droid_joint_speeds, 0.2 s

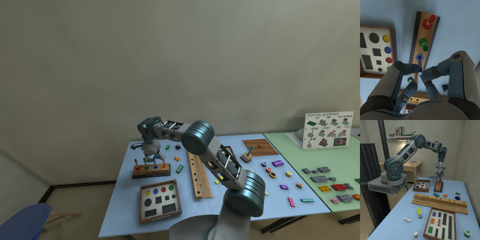R joints 36 -88 45 69 0 66 85, 493 287 913, 0 0 -100, 84 -54 0, 9, tips 0 -14 157, 21 0 124, 0 14 158, -21 0 125. Torso joints 585. Base. Camera 26 157 1570, 79 -6 -61, -8 -100 0

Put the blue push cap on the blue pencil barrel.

[0.00, 0.00, 0.00, 0.00, 0.00, 0.00, 0.00, 0.82, 0.000, -0.051, -0.005, 0.000, 0.000, 0.000, 0.000, 0.043, 0.008, 0.000, 0.000, 0.000, 0.000, 0.000, 0.000, 0.00]
